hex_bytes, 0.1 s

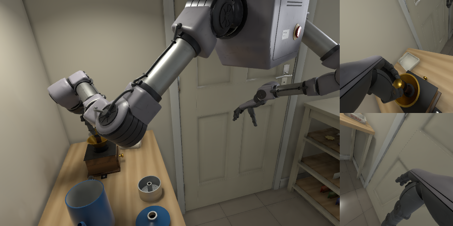R 377 509 969, 0 100 0, -69 0 72, 96, tips 15 -12 123, 26 105 124, 5 106 125, -16 106 122, -40 102 103. L -335 374 719, 0 100 -2, -16 -2 -99, 20, tips 14 -29 124, 22 -65 125, 5 -62 125, -11 -40 61, -27 -37 56. Base. Camera 1360, -3 41 91, 100 7 0

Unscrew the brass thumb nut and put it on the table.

80080080080080080000080080080080080080080080080080080080080080080080A8017FE7F17F4558F48800800800800800800800800800800800800800800800800800800
